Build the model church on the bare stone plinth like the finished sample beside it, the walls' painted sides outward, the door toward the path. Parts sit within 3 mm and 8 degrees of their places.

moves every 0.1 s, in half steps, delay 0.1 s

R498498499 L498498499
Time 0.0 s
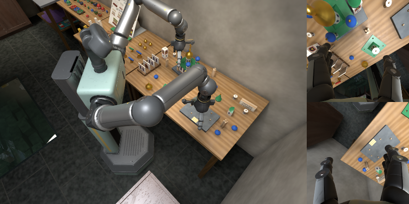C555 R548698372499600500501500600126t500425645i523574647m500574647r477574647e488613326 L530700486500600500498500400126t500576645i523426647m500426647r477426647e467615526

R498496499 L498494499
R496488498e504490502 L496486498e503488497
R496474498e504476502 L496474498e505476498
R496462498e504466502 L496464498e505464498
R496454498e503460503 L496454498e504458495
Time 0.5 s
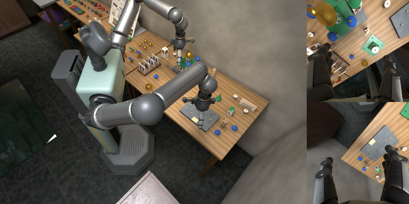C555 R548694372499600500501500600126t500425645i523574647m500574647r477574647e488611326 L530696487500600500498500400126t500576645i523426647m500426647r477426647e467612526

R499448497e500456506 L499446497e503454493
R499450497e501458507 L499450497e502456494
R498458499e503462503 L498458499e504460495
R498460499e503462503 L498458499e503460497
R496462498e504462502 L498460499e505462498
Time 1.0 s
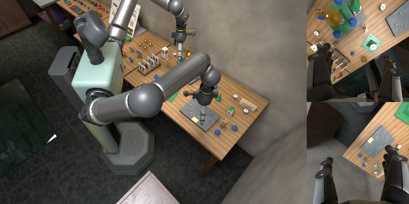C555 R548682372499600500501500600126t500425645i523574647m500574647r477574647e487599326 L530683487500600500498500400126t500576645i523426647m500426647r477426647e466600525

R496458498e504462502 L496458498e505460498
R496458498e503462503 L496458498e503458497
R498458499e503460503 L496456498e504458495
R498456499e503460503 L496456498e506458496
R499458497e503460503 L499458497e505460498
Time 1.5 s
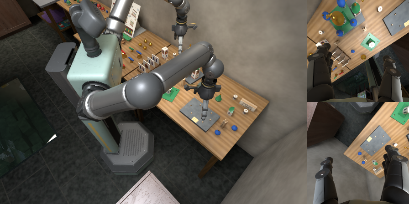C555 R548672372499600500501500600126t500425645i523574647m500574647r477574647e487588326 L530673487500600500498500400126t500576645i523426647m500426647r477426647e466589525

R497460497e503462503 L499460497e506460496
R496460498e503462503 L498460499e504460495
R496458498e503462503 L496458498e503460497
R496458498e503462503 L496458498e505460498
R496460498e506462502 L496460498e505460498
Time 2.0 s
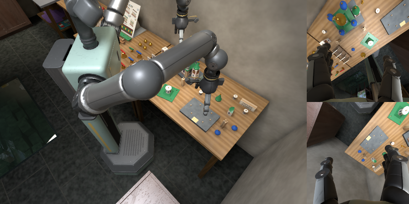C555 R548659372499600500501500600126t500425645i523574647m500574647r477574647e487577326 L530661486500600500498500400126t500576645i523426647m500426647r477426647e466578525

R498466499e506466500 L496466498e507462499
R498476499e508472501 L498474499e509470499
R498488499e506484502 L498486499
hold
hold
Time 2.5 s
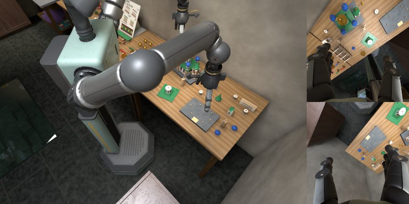C555 R548653372499600500501500600126t500425645i523574647m500574647r477574647e488568326 L530655487500600500498500400126t500576645i523426647m500426647r477426647e467570526

hold
hold
hold
B504497505
B512492517
B523484533
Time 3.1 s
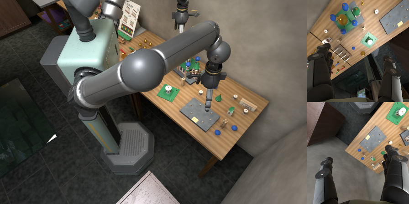C555 R549653373500600500500500600126t500425645i523574647m500574647r477574647e489568326 L530655487500600500499500400126t500576645i523426647m500426647r477426647e467570526

B534478546
B542473557
R505502493 B547471563
B548470566
B546471563
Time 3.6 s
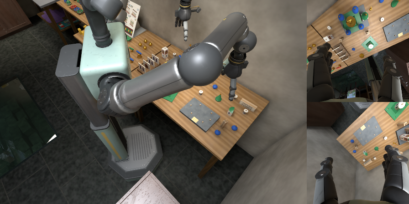C555 R576654387499600500481500598126t500425645i523574647m500574647r477574647e522568330 L535655496500600500519500402126t500576645i523426647m500426647r477426647e465570522

B543474559
L491496501 B536478549
B526484537
B515490522
hold
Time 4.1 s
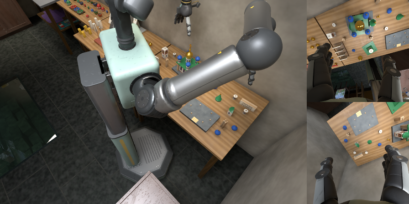C555 R597654407499600500463500593126t500425645i523574647m500574647r477574647e557568341 L537655506500600500537500407126t500576645i523426647m500426647r477426647e462570519

hold
hold
hold
hold
hold
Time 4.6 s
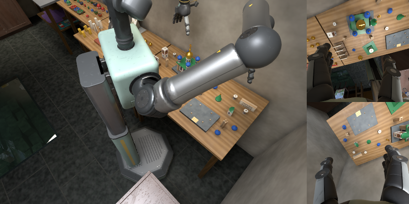C555 R595653408500600500462500593126t500425645i523574647m500574647r477574647e559568342 L535655507501600500537500407126t500576645i523426647m500426647r477426647e461570518

hold
hold
hold
hold
hold
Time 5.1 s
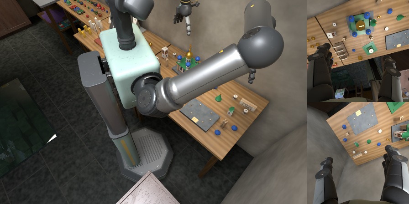C555 R597653408499600500462500593126t500425645i523574647m500574647r477574647e559568342 L536655507500600500537500407126t500576645i523426647m500426647r477426647e462570518

L500500500
L499498502500498500500
R499500497 L496494505
L491492507499496497500
L487490510500494496500e485496500
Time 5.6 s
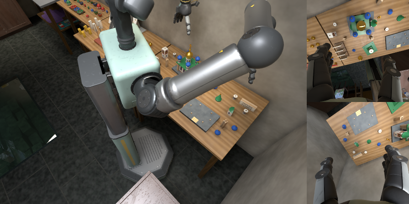C555 R597653408499600500462500593126t500425645i523574647m500574647r477574647e559568342 L536655507500600500538500407126t500576645i523426647m500426647r477426647e461570518

L485488515500492496500e481494499
L484486517500492496500e479496498
L484488517500492496500e478500502
L483488519498490495500e473500502
L480486522498488495500e469500502
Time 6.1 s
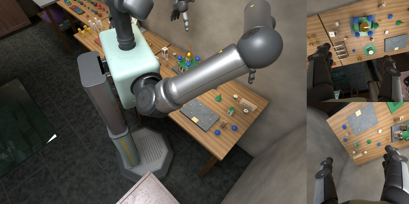C555 R596653408499600500462500593126t500425645i523574647m500574647r477574647e559568342 L532652513505600499545497411126t500576645i523426647m500426647r477426647e454569519

L477486523497488492500e464502502
L476486522497488492500e462504504
L474486522495488491500e460506503
L474488522495486491500e457508504
L474490522493486491500e457512504
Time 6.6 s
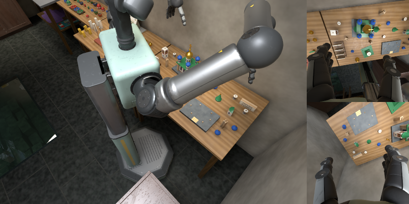C555 R596653408499600500462500593126t500425645i523574647m500574647r477574647e559568342 L526649519512599496554491416126t500576645i523426647m500426647r477426647e442571520

L474492520491486490500e455516505
L473494517491486490500e455520505
L473494513489488489500e455522505
L475498509488488488500e455528505
L479500504488488488500e458532506
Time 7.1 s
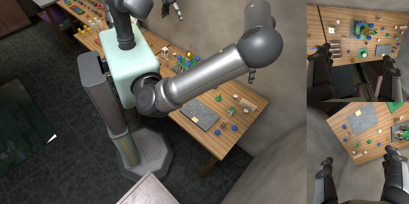C555 R596653408499600500462500593126t500425645i523574647m500574647r477574647e559568342 L519647525523597489563476426126t500576645i523426647m500426647r477426647e428576521

L482502501486490488500e460536507
L486504496484492487500e464538509
L489508491484492487500e468544510
L493508486483494489500e471548512
L500508480481496488500e476548512
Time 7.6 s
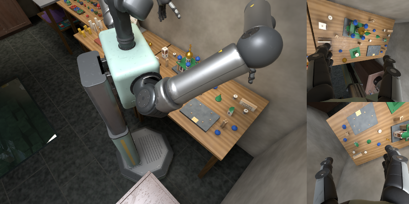C555 R596653408499600500462500593126t500425645i523574647m500574647r477574647e559568342 L516648525535591479565460435126t500576645i523426647m500426647r477426647e416587523

L506508474482498486500
L509508469482500486500
L514506462479502487500e493558517
L518504458479506487500e503560519
L521504455481508488500e509558519
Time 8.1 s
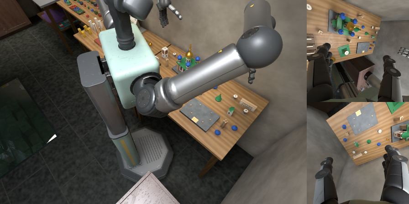C555 R596653408499600500462500593126t500425645i523574647m500574647r477574647e559568342 L518651518546581464560441445126t500576645i523426647m500426647r477426647e411602527

L525502450482508490500e515554521
L527500446482508492500e526554522
L528502444483508495500e533548520
L528502442484508498500e536542522
L528506442484508502500e545538523
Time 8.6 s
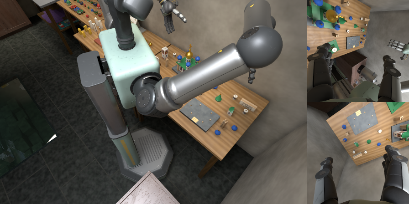C555 R596653408499600500462500593126t500425645i523574647m500574647r477574647e559568342 L527652503549568446550427453126t500576645i523426647m500426647r477426647e415616531

L528508444484506506500
L525512445486504512500e556530517
L524514447489504515500e562522517
L521514450492504518500e564510514
L519514449496504520500e564496512
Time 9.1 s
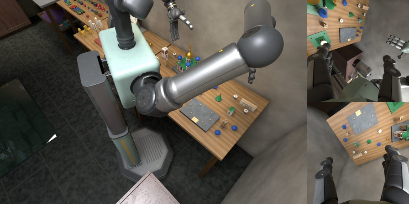C555 R596653408499600500462500593126t500425645i523574647m500574647r477574647e559568342 L534655489540565435555426460126t500576645i523426647m500426647r477426647e428624536

L516512452500502522500e564486507
L513512458504502521500e565480505
L509514463508502523500e565474505
L508514471510500522500e560470501
L506512476513498521500e555464497
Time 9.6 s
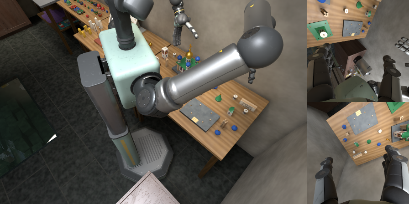C555 R596653408499600500462500593126t500425645i523574647m500574647r477574647e559568342 L538660478524573436568440458126t500576645i523426647m500426647r477426647e445620539

L503510482516496520500e551456493
L500510489516496520500e545450491
L499508497518494518500e542448487
L498506504521492517500e538448486
L498504510522490516500e533448483
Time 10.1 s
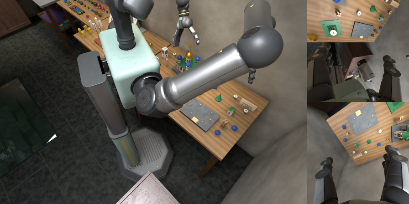C555 R596653408499600500462500593126t500425645i523574647m500574647r477574647e559568342 L539663476513583446578458454126t500576645i523426647m500426647r477426647e457608537

L495502517522490514500e527446481
L493500521522488514500e522444479
L494498526523486512500e518446477
L494494530522486509500e514448478
L491492531520486508500e512450477
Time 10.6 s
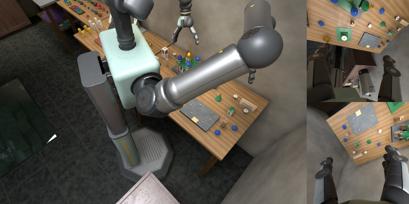C555 R596653408499600500462500593126t500425645i523574647m500574647r477574647e559568342 L538664482506594465588478457126t500576645i523426647m500426647r477426647e462594532

L491490531520486508500e509454478
L491488533521486507500e508458475
L491486533519486506500e504460476
L491486531516486504500e503462477
L490486528516486504500e502466479
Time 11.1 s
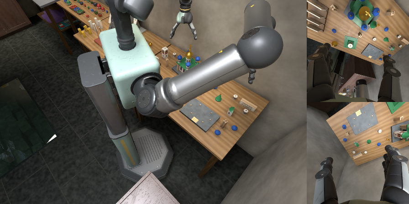C555 R597653408499600500462500593126t500425645i523574647m500574647r477574647e559568342 L536662492502599484594492467126t500576645i523426647m500426647r477426647e463582526

L489486526514488504500e501470481
L490486524512490503500e501474483
L492486520510490502500e502478486
L493488517510492502500e504482486
L495490513508494501500e503486488
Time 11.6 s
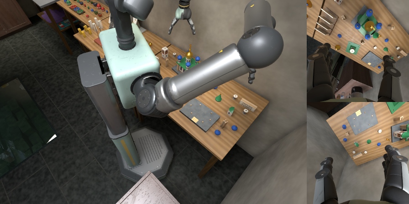C555 R596653408499600500462500593126t500425645i523574647m500574647r477574647e559568342 L533658500500600496597499478126t500576645i523426647m500426647r477426647e462574522

L494492508506496500500e502490490
L496494505504496500500e502492494
hold
L498498499
hold
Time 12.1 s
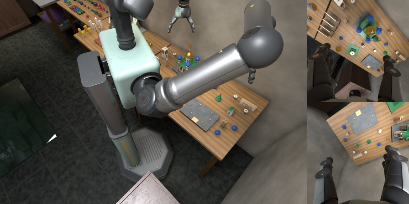C555 R596653408499600500462500593126t500425645i523574647m500574647r477574647e559568342 L533657503500600500598500481126t500576645i523426647m500426647r477426647e461572520

hold
hold
L497498497
hold
L496496494
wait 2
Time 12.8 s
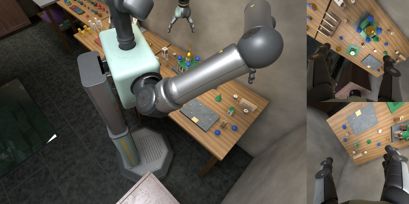C555 R596653408499600500462500593126t500425645i523574647m500574647r477574647e559568342 L533657503500600500598500481126t500576645i523426647m500426647r477426647e461572520

hold
R505506498500498500500t500502500i500498500m500498500r500498500
R515518500500494500500t500506500i500494500m500494500r500494500
R527548503500490500500t500509500i500491500m500491500r500491500
R535578504500484500500t500511500i500489500m500489500r500489500
R542596504500478500500t500510500i500489500m500489500r500489500
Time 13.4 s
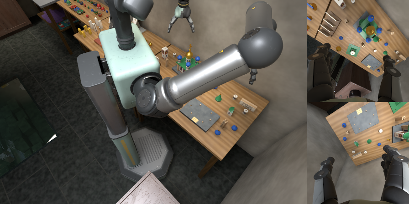C555 R599656408499600500460500591124t500428645i523570647m500570647r477570647e561571344 L532657502500600500598500481126t500576645i523426647m500426647r477426647e461572520

R544600503501476498500t500508500i500489500m500489500r500489500e539566525
R540606504501472498500t500506499i500489499m500489499r500489499e544580520
R533606503501470498500t500506499i500489499m500489499r500489499e540584519
R528604501501470498500t500506500i500489500m500489500r500489500e535584519
R523608501501470498500t500508499i500489500m500489500r500489500e528582520
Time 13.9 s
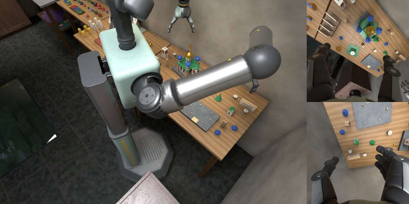C555 R611686410499600500438500579092t500441645i523551646m500551646r477551646e572589350 L533657503500600500598500481126t500576645i523426647m500426647r477426647e461572520

R519610501503470499500t500509499i500489500m500489500r500489500e524584521
R515610500501470498500t500510500i500495500m500495500r500495500e519584523
R511610500501472498500t500510500i500495500m500495500r500495500e514586523
R506610500501474498500t500510500i500496500m500496500r500496500e508584527
R505604498501478498500t500510500e503582523
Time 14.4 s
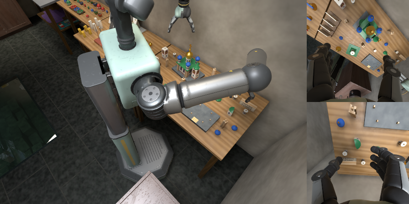C555 R617717411499600500419499558070t500452645i523539646m500539646r477539646e578611355 L533657502500600500598500481126t500576645i523426647m500426647r477426647e461572520

R503590497501482498500t500502500i500497500m500497500r500497500e500576520
R499570497500488500500t500512498i500492499m500492499r500492499
R498544499503494499500t500502500i500499500m500499500r500499500
R498524499503496499500t500505500i500499500m500499500r500499500
R497512497t500499501i500504501m500504501r500504501
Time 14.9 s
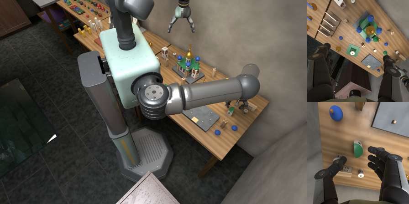C555 R618739411499600500411499546051t500463644i523532646m500532646r477532646e578628359 L533657503500600500598500481126t500576645i523426647m500426647r477426647e461572520

R497504497500500500500
Ri500502500m500502500r500502500
R498498499
hold
hold
hold
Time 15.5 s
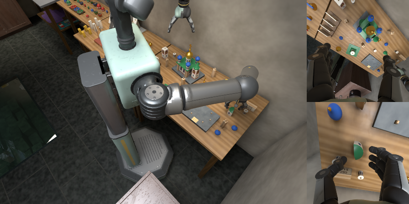C555 R618741411499600500411499545056t500462645i523536646m500536646r477536646e578629360 L533657502500600500598500481126t500576645i523426647m500426647r477426647e461572520

hold
hold
R498496495
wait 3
R494504500t500504500i500497500m500497500r500497500
R494512500t500507500i500493500m500493500r500493500
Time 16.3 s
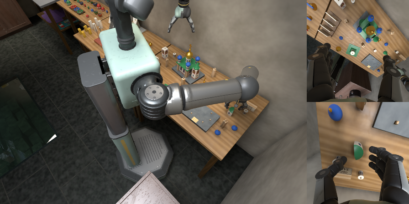C555 R618741411500600501411499545056t500462645i523536646m500536646r477536646e578629359 L533657502500600500598500481126t500576645i523426647m500426647r477426647e461572520

R494526500t500510500i500490500m500490500r500490500
R496538498t500512500i500488500m500488500r500488500
R499538497t500512500i500489500m500489500r500489500
R499528497t500509498i500496499m500496499r500496499
R499518497t500501500i500499500m500499500r500499500
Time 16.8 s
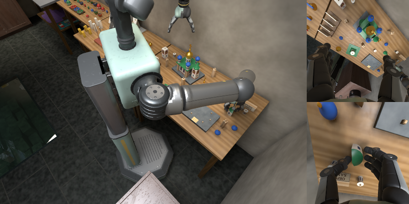C555 R617749411499600500411499545029t500475645i523523647m500523647r477523647e577634362 L533657503500600500598500481126t500576645i523426647m500426647r477426647e461572520

R499512497t500502500i500498500m500498500r500498500e495524507
R497508497t500506499i500497500m500497500r500497500
R497506497t500517494i500492498m500491498r500492498
Rt500525489i500488496m500487496r500488496
Rt500518492i500491497m500488496r500491497
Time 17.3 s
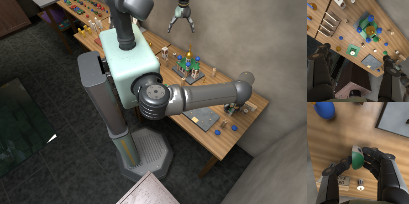C555 R617752411499600501411499545023t500482644i523518645m500522647r477518645e576638362 L533657502500600500598500481126t500576645i523426647m500426647r477426647e461572520

Rt500513495i500495499m500488497
Rt500508497i500499500m500489497r500495499
R497496497t500505499i500501501m500491498r500497500
R497484497500498500500t500503499i500502501m500492498r500498500
R495468496500490500500t500502500i500502501r500499500
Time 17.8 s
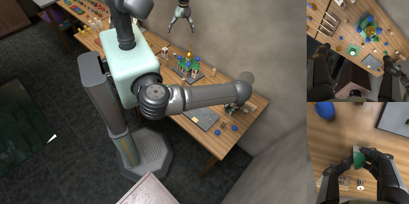C555 R617752411499600500411499545023t500483644i523515645m500524647r477517646e576638362 L533657502500600500598500481126t500576645i523426647m500426647r477426647e461572520

R484456491500462500500t500501500i500502501m500493499r500501500
R471452486500432500500t500501500i500502500m500494499r500502500
R461460479500416500500t500501500i500502500m500495499e509462463
R457472478500412500500t500499500i500502500m500496499e505464467
R455482477500408500500r500501501e503470471
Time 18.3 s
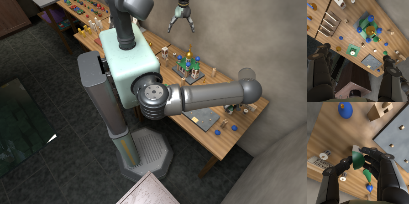C555 R610741408500600501400500495024t500481645i523518646m500523647r477518646e579628354 L532657502500600500598500481126t500576645i523426647m500426647r477426647e461572520

R456484480500406500500i500502501e503478471
R456488482499408502500t500502499i500501500m500495498e501488477
R456492480499408502500t500504499i500499500r500499500e501492477
R458492480500408500500e500490478
R458492480500408500500t500505499e500492480
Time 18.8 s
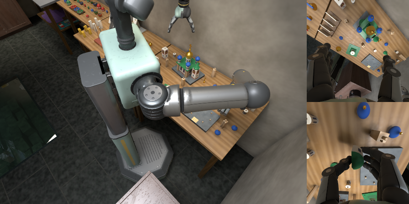C555 R599738403500600500440500420025t500479645i523519646m500521646r477519647e580622346 L533657502500600500598500481126t500576645i523426647m500426647r477426647e461572520

R458494480499408502500m500495499r500499499e500498478
R455496479499408502500t500504499e500502474
R455494479502408501500t500503499m500495499
R453496478500408500500t500502499m500496499e499502476
R453502478500414500500i500501500r500501500e499520471
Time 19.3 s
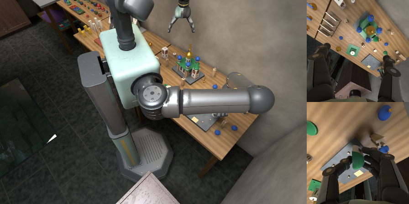C555 R589737398499600500513501401024t500480645i523518646m500522647r477518646e579620339 L533657502500600500598500481126t500576645i523426647m500426647r477426647e461572520

R453510478499422502500t500501499e499522476
R468516484500444500500t500502500m500495499e500514489
R482518490500466500500t500503499i500499500m500494499r500499500e501516498
R493516495500484500500t500506499i500498500m500493499r500498500e500518500
R496512498500494500500t500506498m500494498e499520497
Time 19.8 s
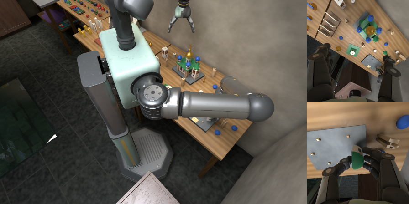C555 R579741394499600500569501427024t500479645i523518646m500522647r477518646e579624334 L533656502500600500598500481126t500576645i523426647m500426647r477426647e461571520

R498504499m500494498r500499500e500514500
Rt500503499m500495498
Rt500502500i500501500m500495499r500501500
Rt500501500m500496499
Ri500502500r500502501
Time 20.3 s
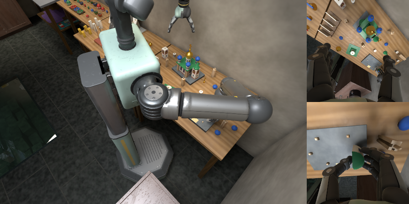C555 R580742394499600500569501428024t500480645i523517646m500522647r477517646e579626333 L533657502500600500598500481126t500576645i523426647m500426647r477426647e461572520

hold
R498500499t500501500
R499504502497496501500m500497499
R500506504493494501500
R500508504
R499510502
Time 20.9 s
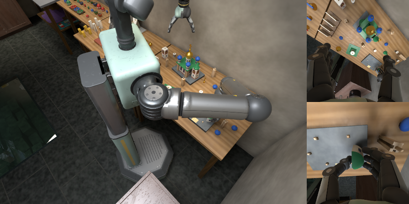C555 R580743394499600498571499430025t500479645i523519646m500522647r477519647e579627336 L533657502500600500598500481126t500576645i523426647m500426647r477426647e461572520

R501512498
R499510497
R497510497
R499508497
hold
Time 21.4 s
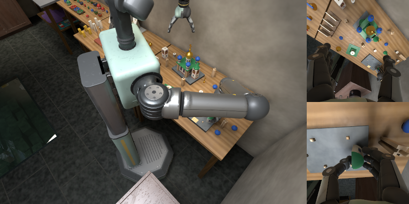C555 R580746395499600497571499430025t500479645i523519646m500522647r477519647e580629337 L533657502500600500598500481126t500576645i523426647m500426647r477426647e461572520

R498500499
hold
hold
Rm500498500
R496498498t500501500m500499500
Rt500499500m500501500
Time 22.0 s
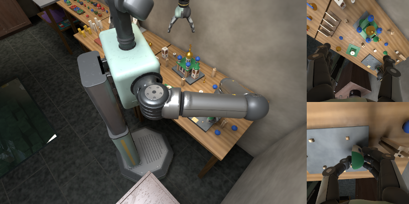C555 R580747395499600497571499430025t500479645i523519646m500522647r477519647e579629338 L533657502500600500598500481126t500576645i523426647m500426647r477426647e461572520

Ri500501500r500501500
R499498497t500498500i500502500m500501500r500502500
Rt500498500m500501500
Rt500496500i500504500m500503500r500504500
Rt500493500i500507500m500506500r500507500
